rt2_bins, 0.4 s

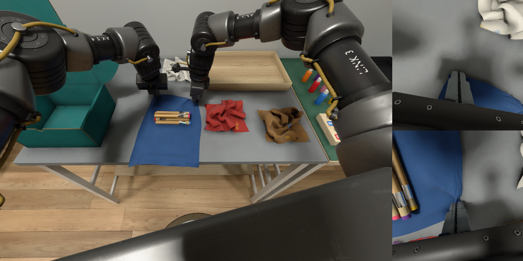R 620 -132 17, 12 11 -99, 96 -27 9, 2. L 687 19 22, 36 -1 -93, -19 -98 -6, 2. Base. Head -14 55. Camera 120 -17 513, 56 -14 -82, -24 -97 0

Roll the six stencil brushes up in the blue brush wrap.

0 143 123 128 133 120 129 247 144 123 128 130 120 130 247 128 128 128 128 128
